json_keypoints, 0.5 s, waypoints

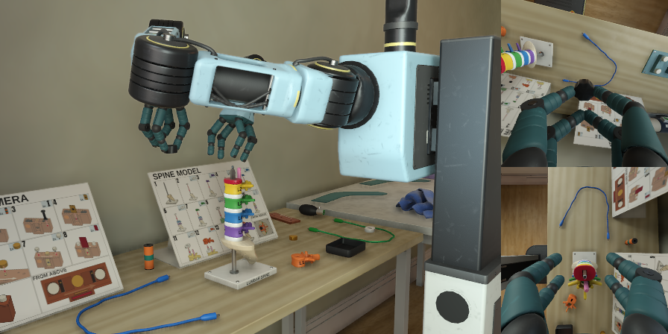R 448 96 328, 0 37 -93, 100 0 0, 61, tips 19 -39 131, 19 38 131, -19 39 131, -19 -39 131. L 438 298 368, 8 2 -100, -19 98 0, 21, tips 19 18 130, 19 -19 130, -19 -5 126, -19 5 126. Base. Camera -386 934 466, 66 -73 -15, -74 -67 -1
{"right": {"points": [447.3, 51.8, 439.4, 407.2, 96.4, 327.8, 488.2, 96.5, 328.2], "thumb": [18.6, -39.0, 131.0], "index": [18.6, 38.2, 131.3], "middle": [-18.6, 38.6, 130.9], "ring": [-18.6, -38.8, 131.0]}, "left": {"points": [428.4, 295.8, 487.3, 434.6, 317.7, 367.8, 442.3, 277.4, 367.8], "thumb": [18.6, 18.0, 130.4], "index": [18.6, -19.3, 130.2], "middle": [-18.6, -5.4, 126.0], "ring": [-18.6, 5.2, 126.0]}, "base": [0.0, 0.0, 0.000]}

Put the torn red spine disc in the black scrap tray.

{"right": {"points": [448.0, 51.3, 389.4, 406.8, 95.0, 277.8, 488.1, 96.4, 278.0], "thumb": [18.6, -39.1, 131.0], "index": [18.6, 38.5, 131.3], "middle": [-18.6, 38.9, 130.9], "ring": [-18.6, -39.1, 131.0]}, "left": {"points": [428.4, 295.6, 487.4, 436.0, 310.2, 367.8, 440.9, 284.6, 367.9], "thumb": [19.3, -2.0, 122.3], "index": [16.6, 11.8, 113.3], "middle": [-18.6, 9.6, 117.0], "ring": [-18.6, -9.8, 116.9]}, "base": [-0.2, -0.1, 0.000]}
